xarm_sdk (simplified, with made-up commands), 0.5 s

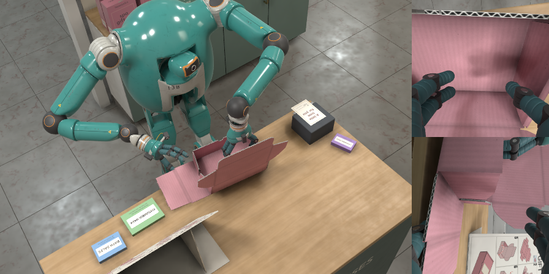R 471 -167 78, 83 51 -23, 19 12 97, 118, tips 0 -68 145, 12 67 146, -12 67 146. L 528 43 78, 5 0 -100, 3 100 0, 66, tips 0 42 145, 12 -42 147, -12 -41 147. Base. Camera 1451 -442 1459, -59 23 -77, 45 89 -8
right.set_servo_cartesian([471.0, -167.2, 78.4, 103.3, 0.3, 121.4])
right.set_gripper_position(798)
right.move_thumb(0.0, -68.2, 145.3)
right.move_index(11.5, 67.0, 146.4)
right.move_middle(-11.5, 67.4, 146.4)
left.set_servo_cartesian([528.1, 42.7, 78.1, -180.0, 3.0, 178.4])
left.set_gripper_position(446)
left.move_thumb(0.0, 42.0, 145.3)
left.move_index(11.5, -41.5, 147.0)
left.move_middle(-11.5, -40.9, 146.8)
base.move(0.0, 0.0, 0.0)

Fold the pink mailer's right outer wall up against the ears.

right.set_servo_cartesian([471.4, -166.5, 78.7, 103.5, 0.3, 121.4])
right.set_gripper_position(797)
right.move_thumb(0.0, -68.1, 145.4)
right.move_index(11.5, 67.6, 146.0)
right.move_middle(-11.5, 67.0, 146.3)
left.set_servo_cartesian([524.8, 43.1, 11.2, -180.0, -0.2, 178.4])
left.set_gripper_position(449)
left.move_thumb(0.0, 42.2, 145.3)
left.move_index(11.5, -42.1, 147.0)
left.move_middle(-11.5, -40.6, 146.6)
base.move(-0.2, 0.0, 0.0)
